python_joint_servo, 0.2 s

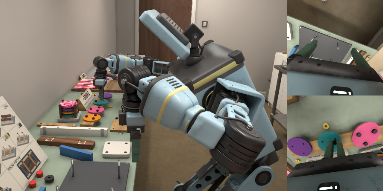R joints 110 63 -73 86 85 -98 30, 540 -451 71, 0 0 -100, 14 99 0, 12. L joints 136 76 -80 118 106 -110 45, 401 384 202, 0 0 -100, 0 100 0, 110. Torso joints 353. Base. Camera 448 1102 604, -10 -94 -32, -100 10 2
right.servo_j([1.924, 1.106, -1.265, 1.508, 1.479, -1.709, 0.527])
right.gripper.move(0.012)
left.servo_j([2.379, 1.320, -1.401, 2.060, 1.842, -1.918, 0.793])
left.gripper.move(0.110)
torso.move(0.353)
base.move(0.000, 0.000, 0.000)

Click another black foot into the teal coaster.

right.servo_j([1.903, 1.110, -1.268, 1.514, 1.472, -1.686, 0.530])
right.gripper.move(0.000)
